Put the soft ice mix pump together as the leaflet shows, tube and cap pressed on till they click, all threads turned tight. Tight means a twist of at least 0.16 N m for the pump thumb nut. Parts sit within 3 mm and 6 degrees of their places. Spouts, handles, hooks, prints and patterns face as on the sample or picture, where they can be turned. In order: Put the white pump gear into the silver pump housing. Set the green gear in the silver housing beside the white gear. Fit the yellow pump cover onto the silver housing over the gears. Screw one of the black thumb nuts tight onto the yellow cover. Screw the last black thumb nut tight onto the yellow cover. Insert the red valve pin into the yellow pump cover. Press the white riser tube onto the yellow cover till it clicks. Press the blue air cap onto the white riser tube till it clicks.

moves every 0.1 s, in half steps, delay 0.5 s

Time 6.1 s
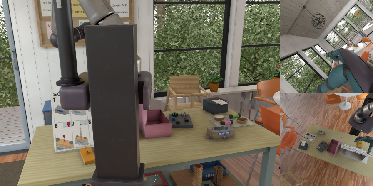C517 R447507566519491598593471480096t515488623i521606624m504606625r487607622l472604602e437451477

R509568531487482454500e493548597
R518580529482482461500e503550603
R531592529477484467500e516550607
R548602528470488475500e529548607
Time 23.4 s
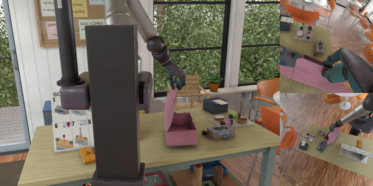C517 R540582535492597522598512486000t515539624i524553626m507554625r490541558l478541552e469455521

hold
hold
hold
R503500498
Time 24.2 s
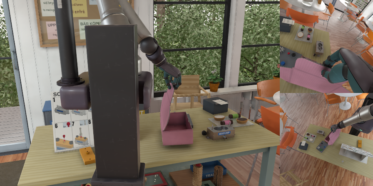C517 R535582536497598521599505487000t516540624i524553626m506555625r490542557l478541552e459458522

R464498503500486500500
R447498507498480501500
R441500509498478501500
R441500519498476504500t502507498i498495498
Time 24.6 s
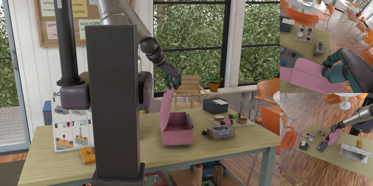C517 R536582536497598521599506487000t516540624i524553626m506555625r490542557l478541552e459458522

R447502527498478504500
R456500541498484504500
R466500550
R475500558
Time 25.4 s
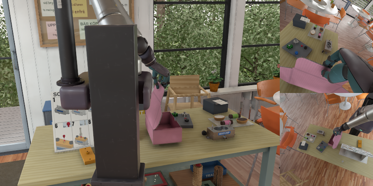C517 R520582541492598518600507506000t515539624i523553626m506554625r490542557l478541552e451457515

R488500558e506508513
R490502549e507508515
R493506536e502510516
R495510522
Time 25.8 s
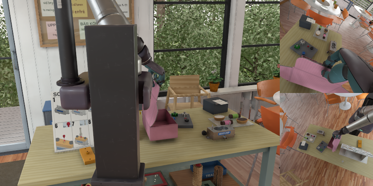C517 R516583552491598517599508507000t515539624i523553625m506554625r490542557l478541552e447459516

R497516512
R499518506
R501518502500500500500
R503512498
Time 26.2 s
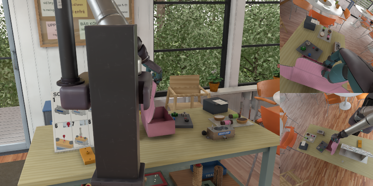C517 R514583562490598517599509507000t515539624i523553625m506554625r490542557l478541552e448460518

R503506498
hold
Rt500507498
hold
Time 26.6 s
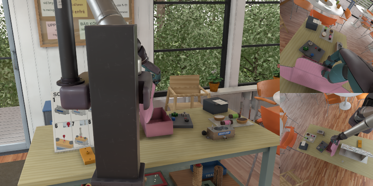C517 R512586566490598517599509507000t515539624i523553625m506554625r490542557l478541552e447463521

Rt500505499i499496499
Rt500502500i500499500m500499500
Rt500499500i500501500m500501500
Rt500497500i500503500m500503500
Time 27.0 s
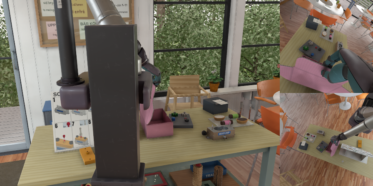C517 R513587566490598517599509507000t516539624i523553626m506554625r490542557l478541552e447464523

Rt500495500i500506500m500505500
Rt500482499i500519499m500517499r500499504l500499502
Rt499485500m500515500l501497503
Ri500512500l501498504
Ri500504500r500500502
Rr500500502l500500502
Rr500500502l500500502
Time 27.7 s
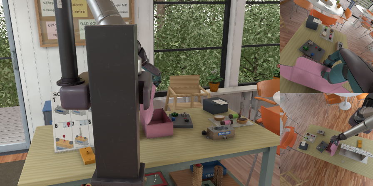C517 R513587566490598517599509507008t516535625i523557626m506558625r490542557l478541552e447464523

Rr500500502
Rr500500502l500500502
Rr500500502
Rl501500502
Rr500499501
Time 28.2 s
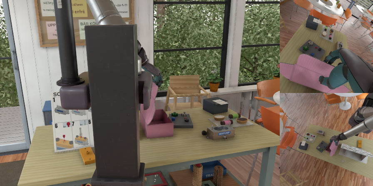C517 R513587566490598517599509507036t515521624i523572625m506572625r490541562l479539557e447464523

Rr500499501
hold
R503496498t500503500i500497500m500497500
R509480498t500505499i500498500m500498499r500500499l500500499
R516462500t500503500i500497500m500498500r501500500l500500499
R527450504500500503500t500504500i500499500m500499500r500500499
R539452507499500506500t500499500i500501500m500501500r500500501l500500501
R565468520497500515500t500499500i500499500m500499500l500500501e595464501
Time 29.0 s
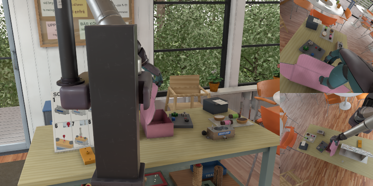C517 R513587566490598517599509507036t515521624i523572625m506572625r490540566l479539560e447464523

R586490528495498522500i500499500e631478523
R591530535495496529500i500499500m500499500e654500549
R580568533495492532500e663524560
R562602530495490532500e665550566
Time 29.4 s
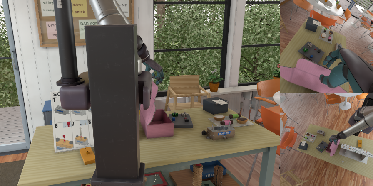C517 R515582567490598516599509507030t515525624i523570625m506570625r491540566l479539559e450460520

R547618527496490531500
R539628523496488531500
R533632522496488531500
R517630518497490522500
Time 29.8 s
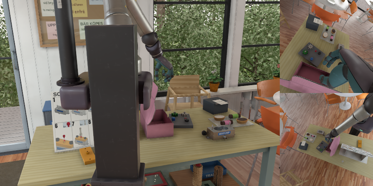C517 R527580572478597514598521508030t515524624i523569625m506569625r490540566l479539560e470456523

R496624511499494511500
R473604501500496500500
R462582494502498493500
R468560492
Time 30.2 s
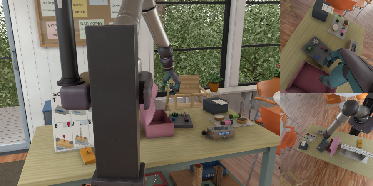C517 R536602577457590507590542513030t515524624i523569625m506569625r490540566l479539560e498466534

R478548492
R491542495
R495538497
R496528498
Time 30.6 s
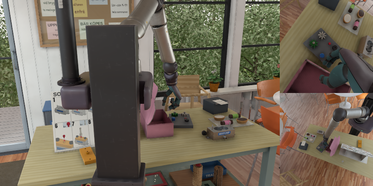C517 R536621580450587504586548516030t515524624i523569625m506569625r490540566l479539560e513483541

Rm500501501
hold
hold
hold
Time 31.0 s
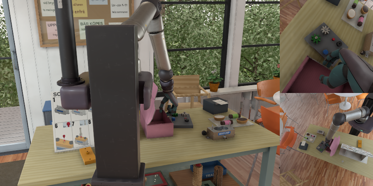C517 R531631579453588505587546517030t515524624i523569625m506569625r490540566l479539560e511490546

hold
hold
R499498498
hold
hold
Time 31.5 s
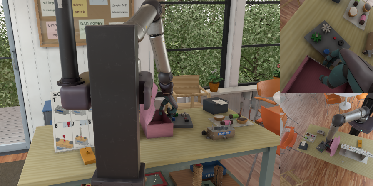C517 R531634579453588505587546517030t515524624i523569625m506570626r490540566l479539560e512493547

Rt500505500i500496500
hold
Ri500496500m500499500
Rt500504500i500495500
Rt500504500i500495500
Ri500495500
Rt500504500i500494500
Rt500504500i500494500
Ri500494500
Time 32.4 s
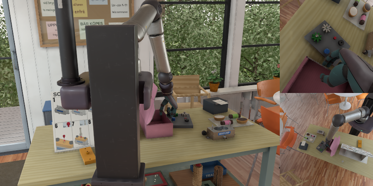C517 R531634579453588505587546517024t515529624i524566625m506570626r490540566l479539560e512493547

Rt500504500i500494500
Rt500504500i500493500
hold
Rt500502499i499497498m500498499r500500499l500500499
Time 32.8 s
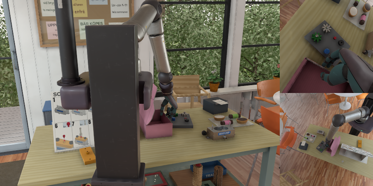C517 R531634579453588505587546517017t515533624i524561626m506569626r490540566l479539560e512493547

Rt500507497i498496497m500496498r500500497l500500498
Rt501509496i498496497m500495498l501500497
Ri499495498r500500497
Rt501506498i499494498m500498500r500500497l501501497
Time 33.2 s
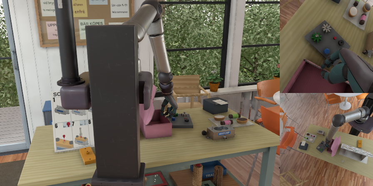C517 R531634579453588505587546517010t515537625i524555627m506569626r490540566l479539560e512493547

Rr500500497
Ri498493498r500500497l501500498
Rr500500497l500500498
R498498497500500497500
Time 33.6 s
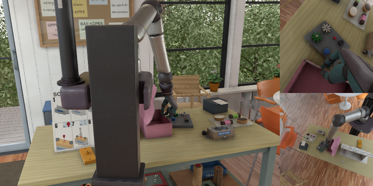C517 R531634579453588505587546517007t515538624i524554626m506565624r490540564l479539558e511493547

R498498497501500489500i499494498r500501497l500500498
R496498498503500482500
R496498498505500478500l500501498
R495498497505500478500
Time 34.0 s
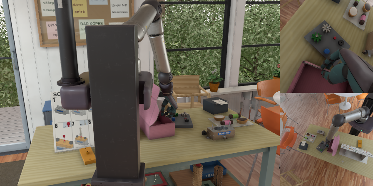C517 R531634579453588505587546517005t515539623i524554626m506563624r490540561l479540555e511493547

R495498497504500476500r499501499
R495498497503500478500
R496498498504500476500r499501499l500501499
R498498497504500479500
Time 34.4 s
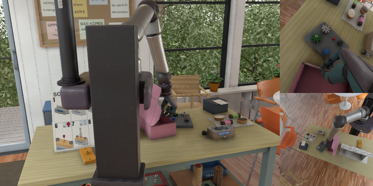C517 R531634579458590506590541517005t515539623i524553626m506563624r491541558l479540553e506493549

R498498497505500481500
R499498498503500485500
Rr500501500
hold
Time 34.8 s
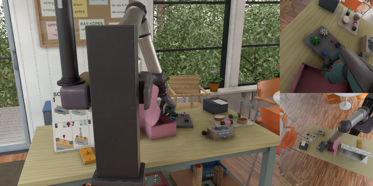C517 R530634579471595508594528518004t515539623i524553626m506563624r490542557l478541552e492495553

hold
hold
hold
hold
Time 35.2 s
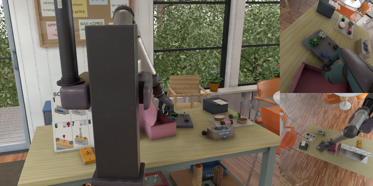C517 R530634578481598510597517519004t515539623i524553626m506563624r490542556l478542551e479499555

Rt502505499
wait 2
R504498499499506506500t501506498i498495498
R506500501500512513500
R507500502499518521500m500499500
R507500502497520525500i499494498
R507498502497520525500t502505499
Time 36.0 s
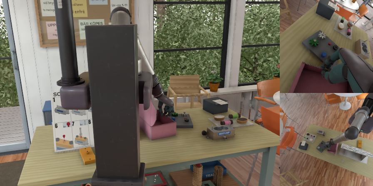C517 R530634579484598511597514519004t515539624i524552626m506563624r490543556l478542551e476500555

R506498501497518522500
hold
R503498500501506507500
hold
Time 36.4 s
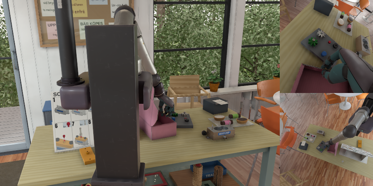C517 R530634579476596512597522511003t515540623i523553626m506563624r490543556l478542551e481498555

hold
hold
Ri499495498
Rt500501500i500498500
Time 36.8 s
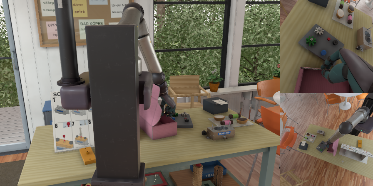C517 R531634579467593513594534502003t515540624i524552626m506562624r490543556l478542551e491496553

Rt500499500i500501500m500501500
Rt500497500i500503500m500504500
Rt500495500i500508501m500506500
Rt500487500i500516499m500510501r500499502l500499504
Rm500505501r500498506l500499503
Ri499508499m500500501r500499504l501498506
Rr500499503l500500503
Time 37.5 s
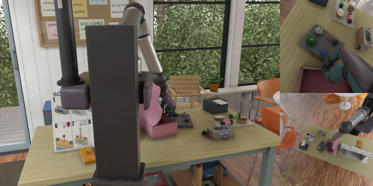C517 R531634580466593513594534501004t515539624i525553626m506562624r490543556l478542551e492496553

Rr500500502l500500503
Rl500500502
Rr500500502
Rr500500502
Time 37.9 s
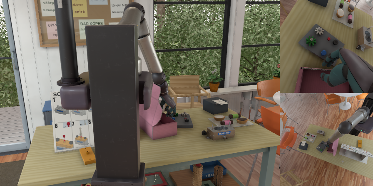C517 R531634580466593513594534501025t515529624i524566625m506571625r490542558l478541553e492496553

Rr500500502l501500501
Rr500500502
hold
R500496497500498500500l500499501
R504478499500492500500r500499501
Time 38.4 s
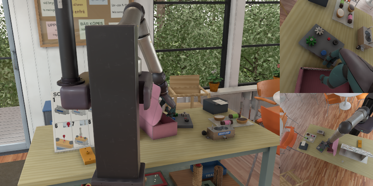C517 R531634580466593513594534501028t514525624i523569626m506569625r490541563l478540558e492496553

R508458501500486500500
R517446505500482500500
R522448508502478499500
R524462514503470495500
R525478516504464492500
R529488518504460489500
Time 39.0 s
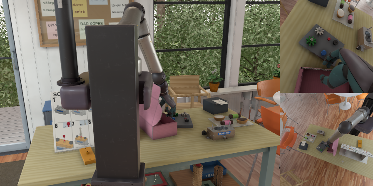C517 R531633580466593513594534503028t514525624i523569626m506569625r490541565l478539559e493495552

R533494519506458488500
R539494520506458488500
R540494522507456489500
R539494523507456489500
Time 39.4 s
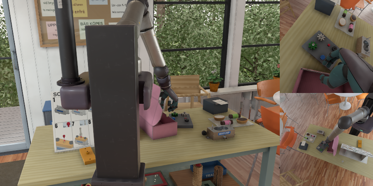C517 R534625581465593509593533515028t514525624i523569626m506569625r490540566l478539560e497487548

R539494523506456488500
R537496521506458488500
R537496521506458488500
R536496520505458491500
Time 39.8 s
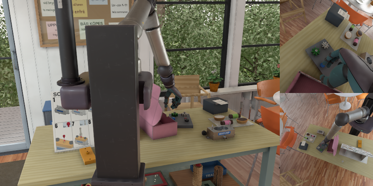C517 R540623585471596503588526539028t514525624i523569626m506569625r490540566l478539560e506486546

R536494520507458489500
R533494519507458489500
R530496515506456488500
R524498514506456488500
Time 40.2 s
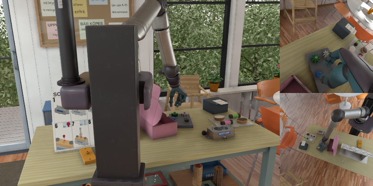C517 R547623589477597499576519562028t514525624i523569626m506569625r490540566l478539560e518487541

R523500513506456488500
R528502516507458489500
R533508519507458489500
R539512523507460489500
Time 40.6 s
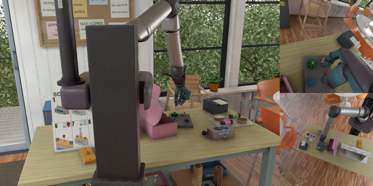C517 R554622593484599497559512580028t514525624i523569626m506569625r490540566l478539560e531489534

R540516522505462491500
R532516518504468492500
R523512510503476495500
R509506505
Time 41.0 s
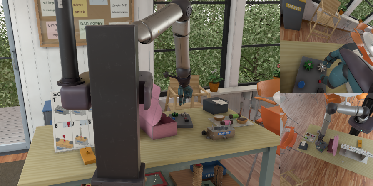C517 R558622596492600497536506593028t514525624i523569626m506569625r490540566l478539560e544494525

R503502500
R499500498502498499500
R496500498502500499500
R496498498
